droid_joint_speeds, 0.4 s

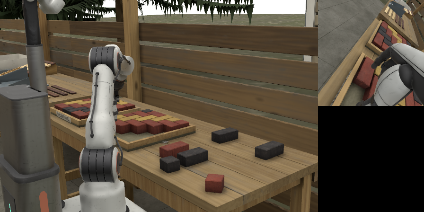R joints -51 24 81 16 56 -71, 413 591 115, 1 1 -100, 0 100 1, 72, tips 21 3 177, 22 130 178, 9 62 105, -14 57 93, -30 55 84. Torso joints 352. Base. Camera -478 -1096 630, 56 79 -25, 81 -59 -3

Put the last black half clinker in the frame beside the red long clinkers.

[0.28, -0.52, 0.71, 0.21, -0.05, -0.39, 0.65, 0.000, 0.035, 0.001, 0.000, -0.037, 0.001, 0.000, 0.000, 0.000, 0.000, 0.000, 0.000, 0.000, 0.000, 0.000, 0.000, 0.000, 0.000, 0.000]
